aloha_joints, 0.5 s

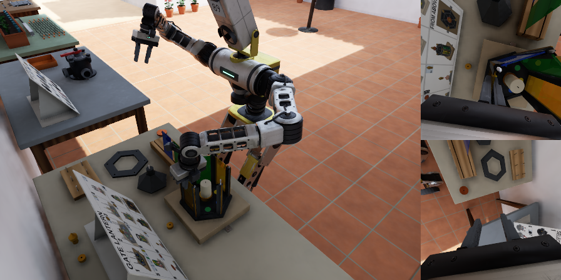R joints 143 80 -99 121 -75 105 -48, 346 -340 388, 39 0 -92, 92 0 39, 42. L joints 98 49 -102 82 -73 78 -59, 511 252 169, 0 -21 -98, -100 0 0, 2. Torso joints 357. Base. Camera 838 826 873, -47 -63 -62, -79 61 -1
[1.718, 0.854, -1.789, 1.433, -1.274, 1.367, -1.033, 0.02, 2.489, 1.402, -1.731, 2.113, -1.310, 1.825, -0.831, 0.38, 0.357, 0.000, 0.000, 0.000]

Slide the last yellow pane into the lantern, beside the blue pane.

[1.717, 0.854, -1.789, 1.435, -1.274, 1.365, -1.032, 0.19, 2.489, 1.402, -1.731, 2.113, -1.310, 1.825, -0.831, 0.38, 0.356, 0.000, 0.000, 0.000]
